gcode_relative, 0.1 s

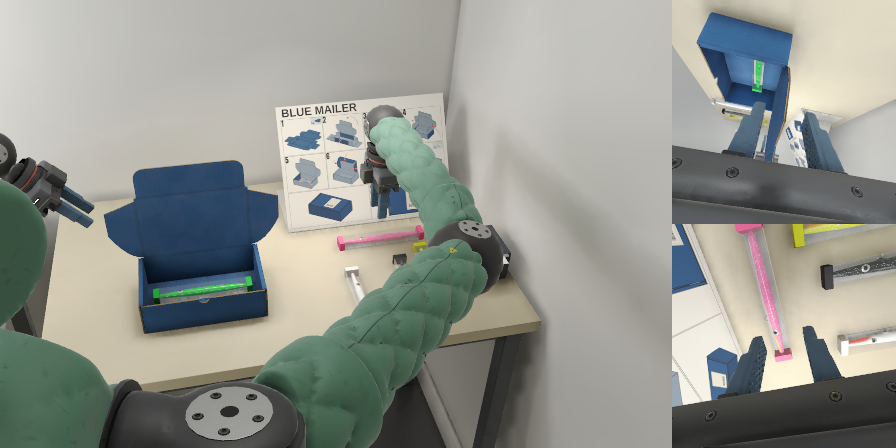R 1022 -422 965, -1 1 -100, -96 -28 1, 39. L 842 174 1055, 17 -65 -74, 97 25 0, 40. Base. Camera -293 -334 1880, 81 1 -59, 2 -100 2

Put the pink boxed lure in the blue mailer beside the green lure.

T1 G91 G1 X4.4 Y-4.7 Z0.0
